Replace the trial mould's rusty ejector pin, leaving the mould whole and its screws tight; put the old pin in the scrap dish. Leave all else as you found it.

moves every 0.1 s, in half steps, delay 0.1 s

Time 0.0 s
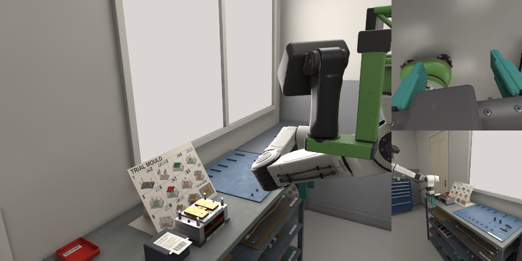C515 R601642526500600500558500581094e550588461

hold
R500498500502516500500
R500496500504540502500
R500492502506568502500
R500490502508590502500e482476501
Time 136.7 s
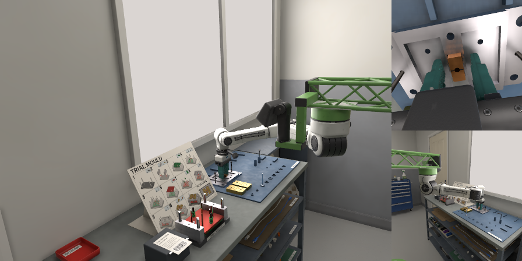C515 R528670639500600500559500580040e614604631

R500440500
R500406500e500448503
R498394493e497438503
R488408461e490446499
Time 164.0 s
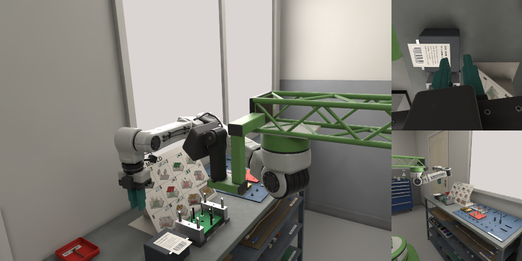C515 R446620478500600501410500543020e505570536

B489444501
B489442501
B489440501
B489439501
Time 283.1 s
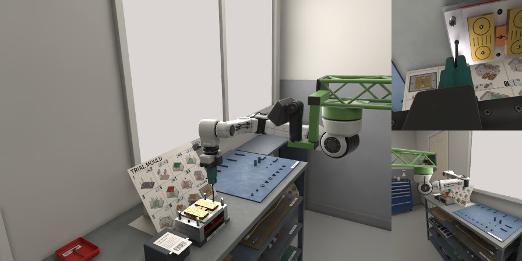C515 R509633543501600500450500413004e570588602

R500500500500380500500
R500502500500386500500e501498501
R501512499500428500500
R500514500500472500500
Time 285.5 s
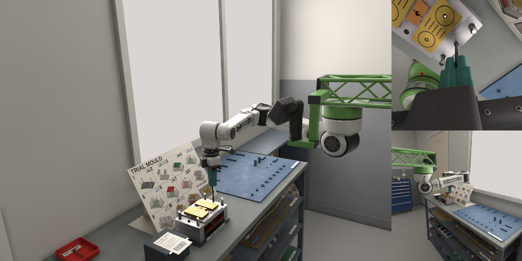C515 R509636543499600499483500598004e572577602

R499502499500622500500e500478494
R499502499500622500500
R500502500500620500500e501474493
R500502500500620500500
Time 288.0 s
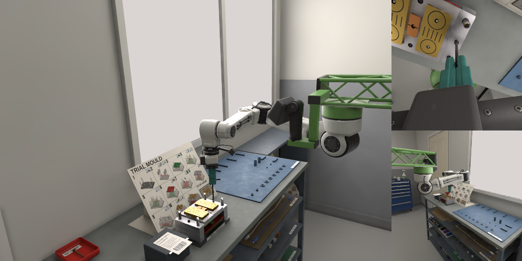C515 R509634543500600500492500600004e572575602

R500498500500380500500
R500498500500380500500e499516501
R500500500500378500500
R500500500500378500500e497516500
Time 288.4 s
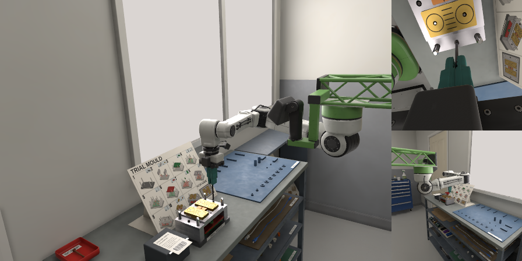C515 R509634543500600499418501557004e572580602

R500500500500380500500
R500498500501380501500e494514497
R499500499500378500500
R501498499500378500500e499508499
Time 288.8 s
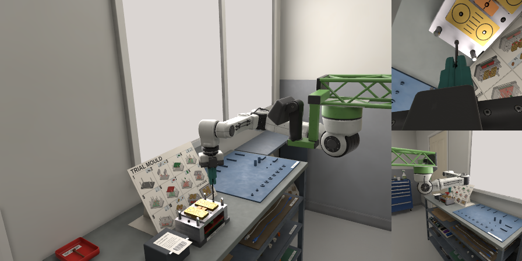C515 R509634543501600499404501473004e571583602

R501500499500378500500
R500500500500380500500e500510500
R500500500500380500500
R500500500500378500500e497512500
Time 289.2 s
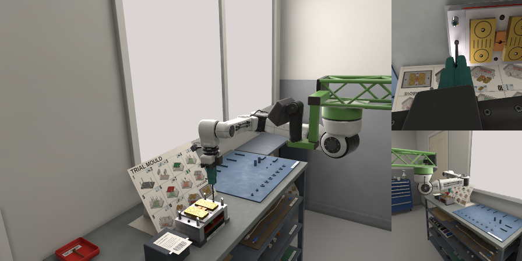C515 R509634543501600500460500408004e570586601

R501502499500386500500
R500510500500428500500
R500518500
R500510500500496500500
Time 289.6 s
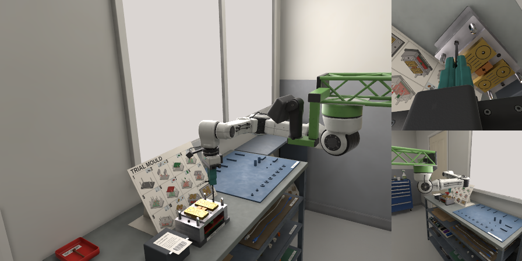C515 R509635542501600501533500406004e570589601

hold
hold
R500502500500550500500
R500502500500598500500e500498500
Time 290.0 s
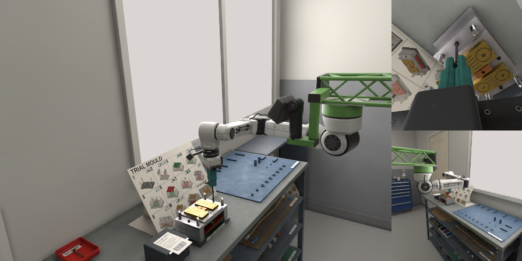C515 R509636542501600501535500406004e570590601

R500502500500620500500
R501502501500622500500e503494503
R501502501500624500500
R501502501500624500500e503492503
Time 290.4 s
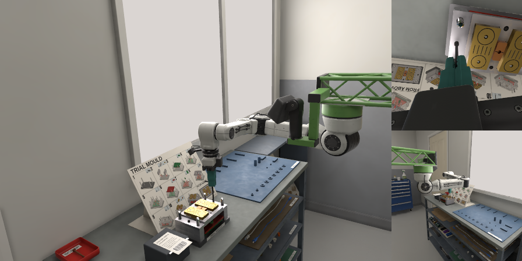C515 R509636543501600500459500409004e570589602

R500502500500622500500e503490503
R501502499500620500500
R501502499500620500500e500490500
R501502499500622500500
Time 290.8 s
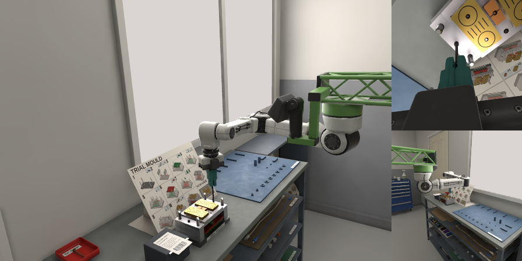C515 R509636543500600499403500474004e571587602

R500502500500622500500e503488500
R500502500500622500500
R500502500500622500500e503486500
R501502499500620500500
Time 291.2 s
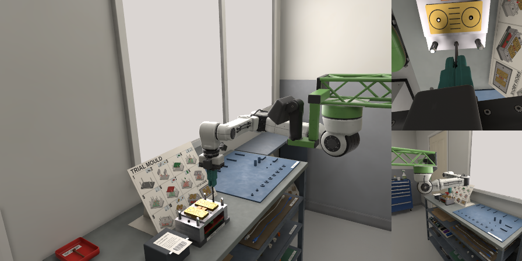C515 R509636543500600499419500559004e571585602

R501502499500620500500
R500502500500622500500e501488501
R500502500499622501500
R500502500499620501500e503482500
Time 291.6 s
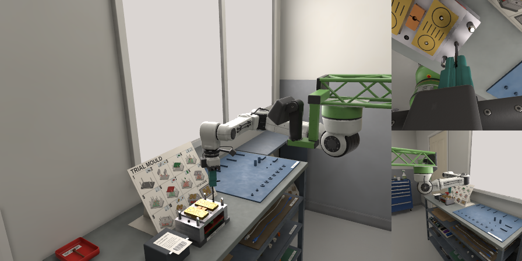C515 R509636543500600500494500600004e571582602

R500502500500620500500
R499502499500622500500
R500502500500622500500e501484499
R500502500500622500500
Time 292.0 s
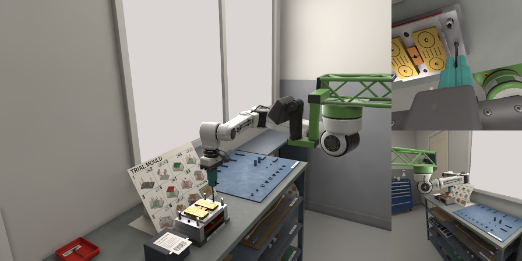C515 R509636542500600500573500568004e571579602

R500502500501620501500
R500502500501612501500e499484496
R500502500500572500500
R500502500500528500500
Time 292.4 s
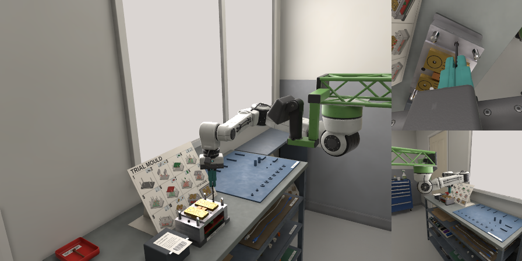C515 R509636542500600501599500489004e572576601

hold
hold
R500494500
R500488500500492500500
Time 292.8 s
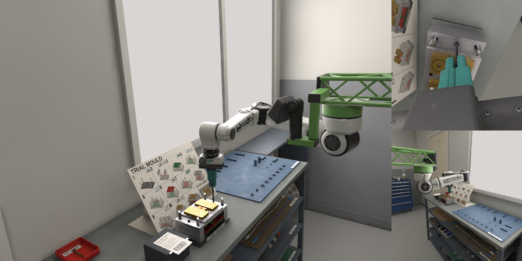C515 R509636542500600501597500476004e572575601

R500484500500450500500
R500488500500406500500e499510501
R500496500500384500500e500512503
R503498500500380500500
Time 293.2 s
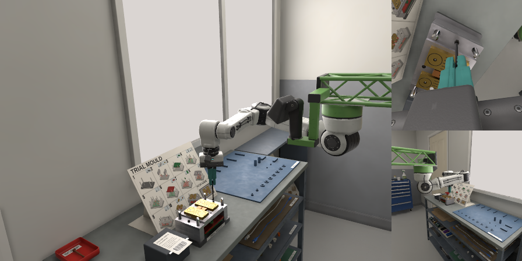C515 R509634542500600501599500510004e572576601

R501500501500378500500
R500498500500378500500e499514501
R500500500500380500500
R500498500501380501500
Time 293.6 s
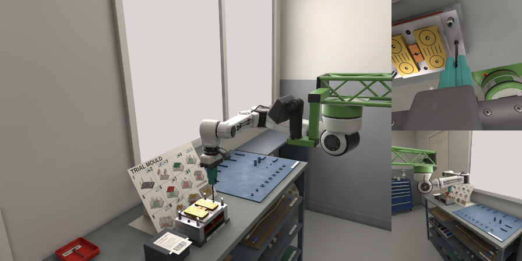C515 R509634543500600500555500584004e572580602

R500500500500378500500e497516500
R500500500501378499500
R500500500500380500500e500508500
R500500500500380500500
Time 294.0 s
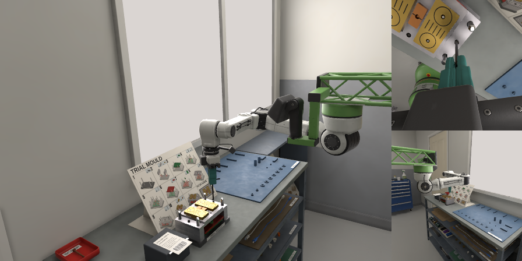C515 R509634543500600499470500595004e571583602

R500498500500378500500
R500498500500378500500e499508499
R500500500500380500500
R500498500501380501500e497508500
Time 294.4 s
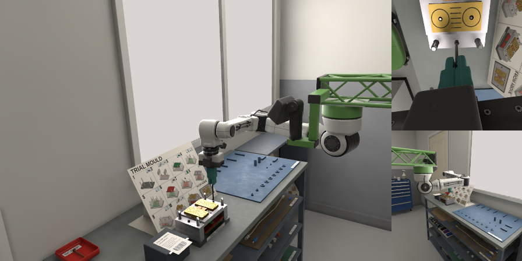C515 R509634543500600499407501538004e571586602

R501500499500378500500
R500500500500378500500
R500502500500380500500e499512499
R500498500500380500500
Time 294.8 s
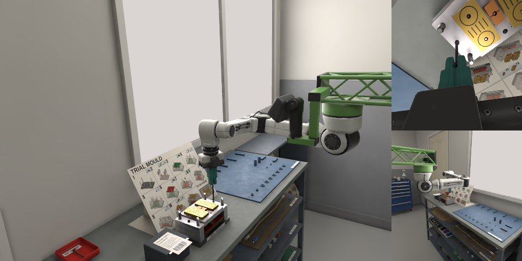C515 R509634543501600499412501452004e570588602

R501498499500378500500e501478499
R499500499500378500500e501470501
R500498500500380500500
R500502500499388501500e501504501
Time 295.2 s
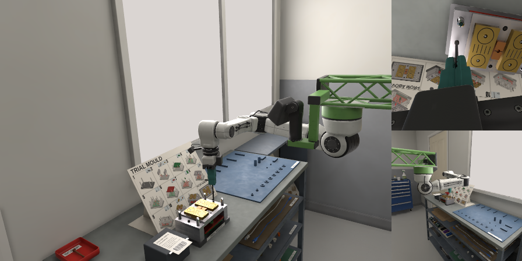C515 R509634543501600500481501402004e570586601

R503514500500428500500
R503514500500472500500
R500508500
R500506500
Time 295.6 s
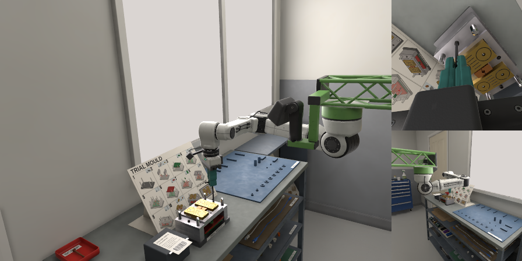C515 R509636542501600500534500406004e570587602

hold
hold
R500502500500548500500
R500502500500598500500e500496500
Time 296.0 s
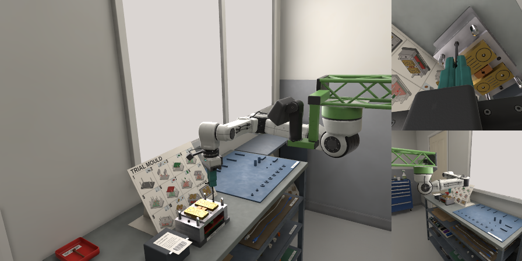C515 R509636542501600500535500406004e570588602

R500502500500620500500e501490501
R500502500500622500500
R500502500500622500500e506486503
R500502500500622500500
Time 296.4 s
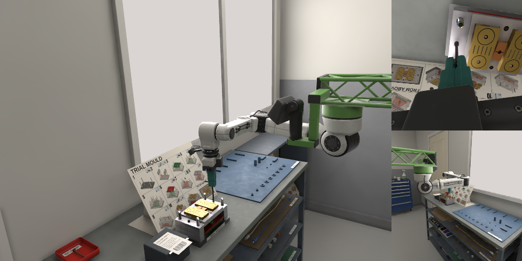C515 R509636543501600500459500409004e570586602

R501502501500622500500e506484503
R500502500500622500500
R501502499500622500500
R501502499500620500500e504484501
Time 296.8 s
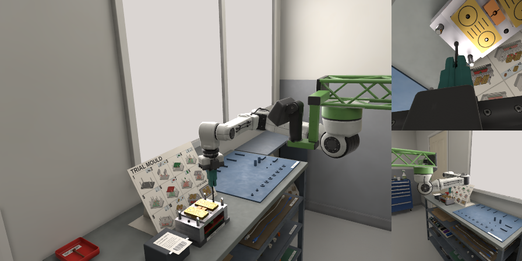C515 R509636543500600499403500475004e571583602

R501502499500620500500
R500502500500622500500e503484500
R500502500499622499500
R500502500500620500500e501484499
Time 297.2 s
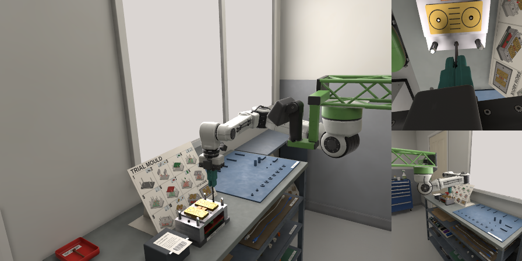C515 R509636543500600500419500559004e572580602

R501502499500620500500e503476497
R501502499500622500500
R500502500499622501500e503480497
R500502500500620500500
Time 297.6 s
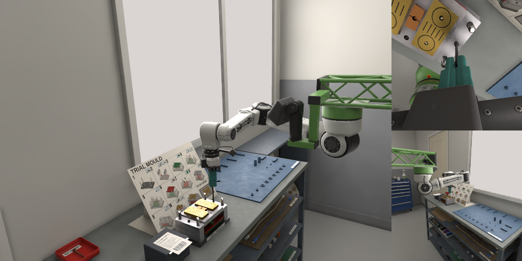C515 R509636543499600500494500600004e572575602

R500502500500620500500e500480494
R500502500500622500500
R500502500500622500500e501476493
R499502499500622500500
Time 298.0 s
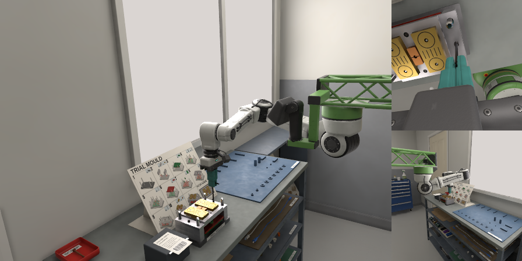C515 R509636543500600500573500568004e573571601

R499502499500622500500e501472490
R500502500501612501500
R500502500501572501500
hold
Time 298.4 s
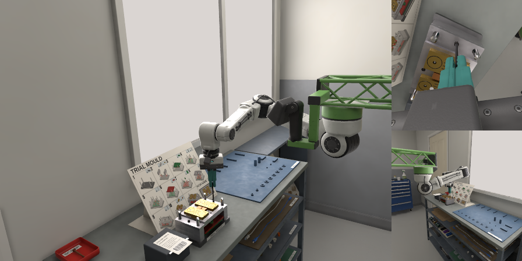C515 R509636542500600500599500488004e573566599

R500502500500504500500
hold
hold
R500494500
R500488500500492500500
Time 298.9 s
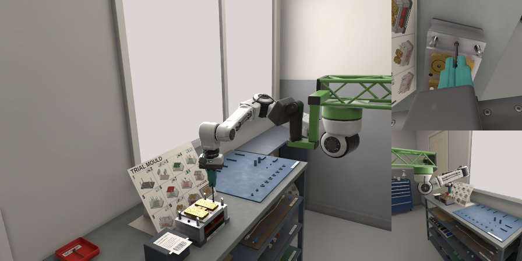C515 R509636542500600501597500476004e573565598

R500486500500450500500
R500490500500406500500e500512506
R501496499500384500500e499518507
R503498500500380500500
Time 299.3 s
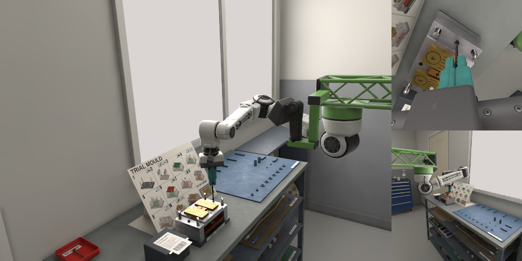C515 R509634543500600501598500521004e573566599

R500500500500378500500e497530509
R499498501500378500500
R500498500500380500500e499520504
R501500501500380500500
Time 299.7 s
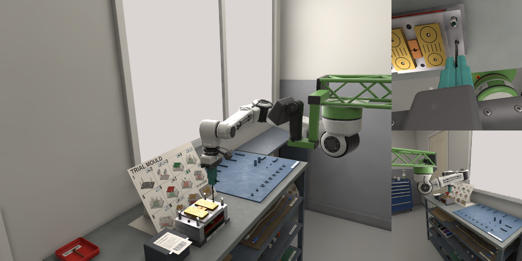C515 R509634543499600500546501589004e573572601

R500500500501378501500e497520503
R500500500501378501500
R500500500501380499500e496520501
R500500500501380499500
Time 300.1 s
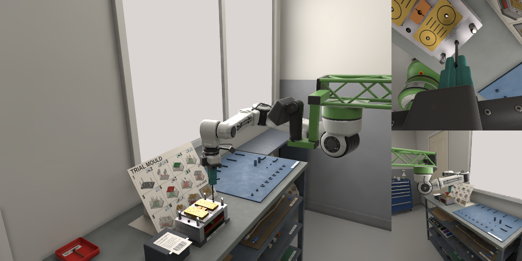C515 R509634543499600499460500592004e572577602

R500498500500378500500e497516500
R500500500500378500500
R500498500500380500500e496516499
R500498500500380500500
